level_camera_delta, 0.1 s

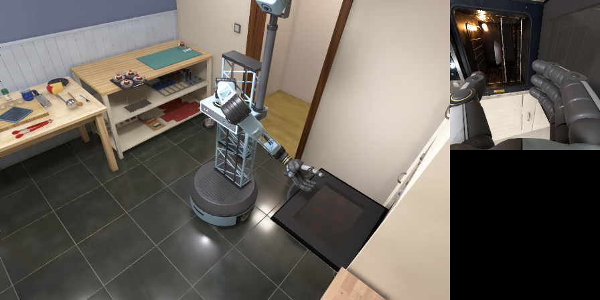R 560 1127 1024, 69 25 -68, -17 97 18, 89, tips 0 -90 175, 30 22 178, 0 22 179, -30 21 178. Base. Camera 2085, 4 66 75, 100 -5 0

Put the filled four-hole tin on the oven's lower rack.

R500500500500500500487t500498500i500483494m500483494r500483494 B500500500
